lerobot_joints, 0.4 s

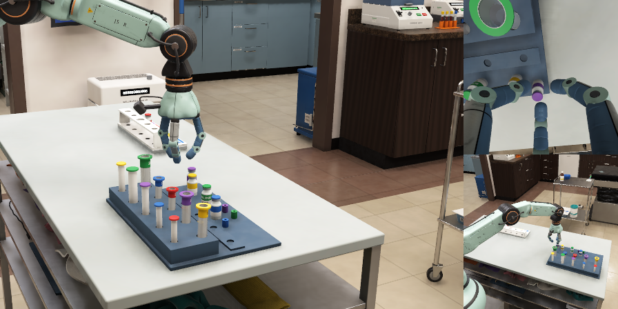R joints 32 62 43 3 70 -85, 575 -370 91, 0 0 -100, 62 79 0, 30, tips 0 -23 146, 20 11 146, -20 12 146. Torso joints 302. Base. Camera 6 -1640 540, 46 83 -31, 88 -48 2
{"j1.pos": 32.4, "j2.pos": 61.5, "j3.pos": 43.3, "j4.pos": 3.5, "j5.pos": 69.9, "j6.pos": -85.2, "grip.pos": 21, "thumb_x.pos": 0.0, "thumb_y.pos": -22.9, "thumb_z.pos": 146.4, "index_x.pos": 20.1, "index_y.pos": 11.4, "index_z.pos": 146.2, "middle_x.pos": -19.6, "middle_y.pos": 11.6, "middle_z.pos": 146.4, "t1.pos": 302.0, "forward.pos": 0.0, "left.pos": 0.0, "turn_left.pos": 0.0}

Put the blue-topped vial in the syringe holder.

{"j1.pos": 34.0, "j2.pos": 64.0, "j3.pos": 38.7, "j4.pos": 3.5, "j5.pos": 72.2, "j6.pos": -86.2, "grip.pos": 21, "thumb_x.pos": 0.0, "thumb_y.pos": -23.0, "thumb_z.pos": 146.4, "index_x.pos": 20.3, "index_y.pos": 11.4, "index_z.pos": 146.1, "middle_x.pos": -19.6, "middle_y.pos": 11.8, "middle_z.pos": 146.3, "t1.pos": 302.0, "forward.pos": 0.0, "left.pos": 0.0, "turn_left.pos": 0.0}
